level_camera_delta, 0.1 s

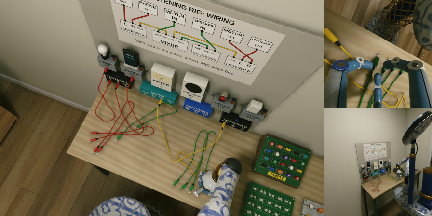R 189 1250 115, -35 90 -24, -86 -21 46, 26, tips 0 -21 132, 18 10 132, -18 10 133. Base. Camera 1282, 1 93 38, 100 -1 0

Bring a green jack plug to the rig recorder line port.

R490512496500499500500t500501500i499500500m500500500 B500500500
